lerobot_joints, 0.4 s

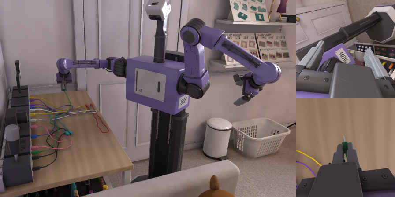R joints 103 133 81 115 -80 -121 140, 171 -681 89, -19 -36 -91, -88 47 0, 12. L joints 157 -6 -90 124 30 -119 63, 34 437 304, -48 -56 -67, 69 24 -69, 94. Torso joints 686. Base. Camera 1177 722 675, -77 -53 -36, -59 81 5
{"right_j1.pos": 102.6, "right_j2.pos": 132.7, "right_j3.pos": 81.2, "right_j4.pos": 115.1, "right_j5.pos": -79.8, "right_j6.pos": -121.2, "right_j7.pos": 140.0, "right_grip.pos": 12, "left_j1.pos": 156.6, "left_j2.pos": -5.6, "left_j3.pos": -89.8, "left_j4.pos": 124.3, "left_j5.pos": 30.5, "left_j6.pos": -118.6, "left_j7.pos": 62.9, "left_grip.pos": 100, "t1.pos": 686.3, "forward.pos": 0.0, "left.pos": 0.0, "turn_left.pos": 0.0}

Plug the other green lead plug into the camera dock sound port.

{"right_j1.pos": 100.7, "right_j2.pos": 123.3, "right_j3.pos": 81.9, "right_j4.pos": 126.3, "right_j5.pos": -74.9, "right_j6.pos": -123.3, "right_j7.pos": 143.1, "right_grip.pos": 0, "left_j1.pos": 156.7, "left_j2.pos": -5.6, "left_j3.pos": -89.8, "left_j4.pos": 124.3, "left_j5.pos": 30.5, "left_j6.pos": -118.6, "left_j7.pos": 62.9, "left_grip.pos": 100, "t1.pos": 686.5, "forward.pos": 0.1, "left.pos": 0.0, "turn_left.pos": 0.0}
